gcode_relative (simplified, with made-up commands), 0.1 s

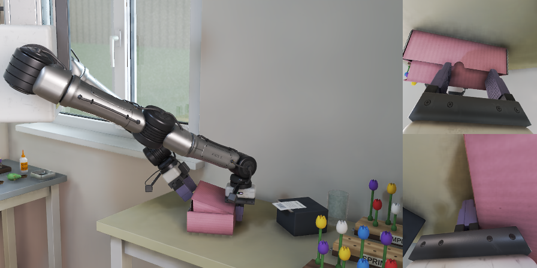R 655 -92 963, -1 1 -100, -96 28 1, 0. L 500 -16 1024, 61 -19 -77, 29 96 0, 70. Base. Camera 287 -1632 1573, 15 97 -21, 99 -15 2

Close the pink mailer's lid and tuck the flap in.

T1 G91 G1 X0.0 Y0.0 Z0.0 A0.0 B0.0 C0.0 S0.5
T2 G91 G1 X0.3 Y1.0 Z6.1
